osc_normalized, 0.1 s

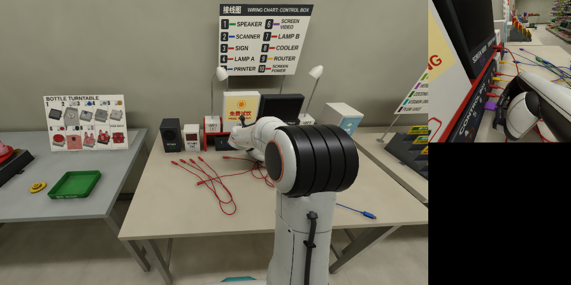R 719 -106 32, 59 4 -80, -8 -99 -10, 0, tips 24 55 155, 27 75 157, 9 62 99, -14 58 88, -31 56 79. Base. Head -3 37. Camera 28 152 622, 80 -4 -60, -5 -100 0

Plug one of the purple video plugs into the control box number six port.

[0.008, 0.002, 0.001, -0.005, 0.001, -0.001, 1.00, 0.000, 0.000, 0.000, 0.000, 0.000, 0.000, 0.000, 0.000, 0.000, 0.000, 0.000, 0.000, 0.000, 0.000, 0.000, 0.000, 0.000, 0.000, 0.000, 0.000]
